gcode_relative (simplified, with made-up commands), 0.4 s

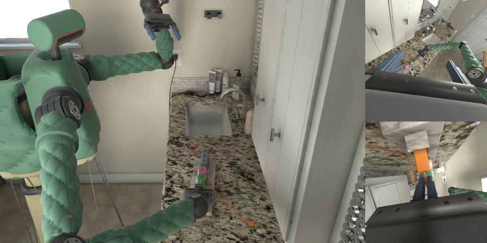R 590 -305 125, 25 88 -40, -96 27 -1, 8. L 508 14 688, 23 -84 -49, -92 -36 17, 110. Base. Camera 372 -1354 1074, 12 86 -50, 99 -15 -2

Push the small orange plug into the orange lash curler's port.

T1 G91 G1 X-0.1 Y-0.1 Z-7.5 A0.0 B0.0 C0.0 S0.4
